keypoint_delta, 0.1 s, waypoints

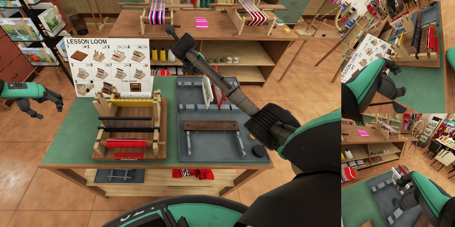R 85 417 572, -18 94 29, 83 -1 55, 28, tips 15 25 125, 23 68 125, 6 68 125, -10 40 66, -21 39 59. L -425 420 336, 0 100 0, -78 0 -63, 44, tips 15 -17 124, 24 -76 125, 6 -77 125, -10 -40 66, -21 -39 60. Base. Head -20 51. Camera 1427, 1 79 62, 100 -1 0

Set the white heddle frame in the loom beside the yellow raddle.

R557508514526499533531498498t499500500m500500500r500500500l499500499 L499500500498501497505500503t500500500i500500500m500500500l500500500 B500500500 E504498
